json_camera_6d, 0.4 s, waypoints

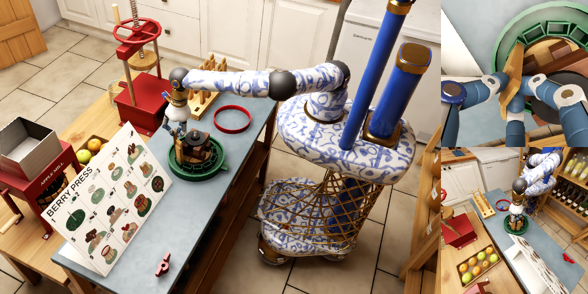R -162 -53 1399, -12 67 73, 98 -2 18, 4, tips 0 -15 147, 6 5 146, -6 5 146. Base. Camera 1164, 1 -67 -74
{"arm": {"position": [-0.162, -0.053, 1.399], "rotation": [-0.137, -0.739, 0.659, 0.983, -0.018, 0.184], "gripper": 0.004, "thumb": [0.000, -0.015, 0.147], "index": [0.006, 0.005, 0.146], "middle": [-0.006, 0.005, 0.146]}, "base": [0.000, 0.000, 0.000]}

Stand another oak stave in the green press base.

{"arm": {"position": [-0.161, -0.041, 1.411], "rotation": [-0.137, -0.739, 0.659, 0.983, -0.018, 0.184], "gripper": 0.005, "thumb": [0.000, -0.016, 0.147], "index": [0.007, 0.006, 0.146], "middle": [-0.007, 0.005, 0.146]}, "base": [0.000, 0.000, 0.000]}
